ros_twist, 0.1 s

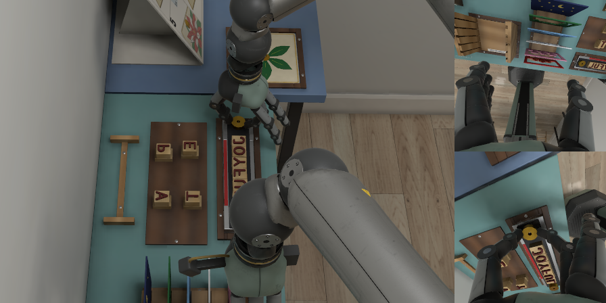R 441 -474 36, 1 0 -100, -94 34 -1, 21, tips 0 -21 145, 23 88 140, 0 18 147, -23 84 142. L 485 -28 251, 0 0 -100, 0 -100 0, 126, tips 0 76 145, 23 -74 147, 0 -74 147, -23 -74 147. Base. Camera 597 361 1214, -9 -54 -84, -99 9 5

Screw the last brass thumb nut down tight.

right_twist: {linear: {x: 0.004, y: 0.003, z: 0.000}, angular: {x: 0.07, y: -0.08, z: -1.88}}
right_gripper: {position: 0.006}
right_thumb: {thumb_x: 0.000, thumb_y: -0.030, thumb_z: 0.011}
right_index: {index_x: 0.000, index_y: 0.000, index_z: 0.000}
right_middle: {middle_x: 0.000, middle_y: 0.033, middle_z: 0.014}
right_ring: {ring_x: 0.000, ring_y: 0.018, ring_z: -0.007}
left_twist: {linear: {x: 0.000, y: 0.000, z: 0.000}, angular: {x: 0.00, y: 0.00, z: 0.00}}
left_gripper: {position: 0.126}
left_thumb: {thumb_x: 0.000, thumb_y: 0.000, thumb_z: 0.000}
left_index: {index_x: 0.000, index_y: 0.000, index_z: 0.000}
left_middle: {middle_x: 0.000, middle_y: 0.000, middle_z: 0.000}
left_ring: {ring_x: 0.000, ring_y: 0.000, ring_z: 0.000}
cmd_vel: {linear: {x: 0.000, y: 0.000}, angular: {z: 0.00}}
